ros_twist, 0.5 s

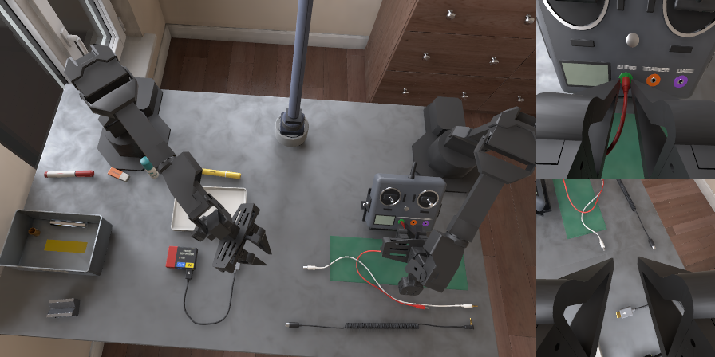R 420 -54 176, 28 62 -73, 95 -29 12, 25. L 300 296 75, -74 0 -68, 0 100 0, 12. Camera 579 -45 999, -39 -1 -92, -7 100 1

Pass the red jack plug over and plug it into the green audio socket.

right_twist: {linear: {x: 0.000, y: 0.000, z: 0.000}, angular: {x: 0.00, y: 0.00, z: 0.00}}
right_gripper: {position: 0.025}
left_twist: {linear: {x: 0.000, y: 0.001, z: 0.005}, angular: {x: -0.01, y: 0.02, z: -0.01}}
left_gripper: {position: 0.030}
